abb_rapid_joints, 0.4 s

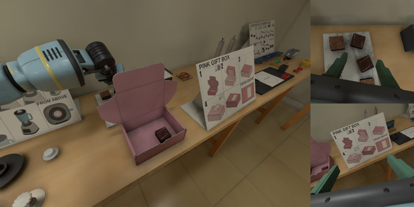R joints 20 56 73 137 -86 91 9, 349 -448 330, 88 23 -42, 26 -97 0, 110. L joints 123 30 -93 79 -118 70 67, 717 192 147, 59 7 -81, 20 -98 5, 66. Torso joints 384. Base. Head 0 43. Camera 205 0 472, 73 0 -68, 0 -100 0
T_ROB_R: MoveAbsJ [19.6,56.3,72.6,137.2,-85.8,90.6,8.5], vmax, fine, tool0;
T_ROB_R: g_MoveTo 110.0;
T_ROB_L: MoveAbsJ [122.9,29.6,-93.4,79.0,-117.7,70.4,67.4], vmax, fine, tool0;
T_ROB_L: g_MoveTo 65.7;
Set_torso [384.1];
Set_base [0.0,0.0,0.0];
Set_head [0.0,42.8];

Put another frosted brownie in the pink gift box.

T_ROB_R: MoveAbsJ [19.6,56.2,72.8,137.2,-85.7,90.7,8.5], vmax, fine, tool0;
T_ROB_L: MoveAbsJ [116.7,27.3,-95.8,69.1,-124.3,59.9,62.1], vmax, fine, tool0;
Set_base [-0.1,-0.1,0.0];
Set_head [-0.1,42.8];
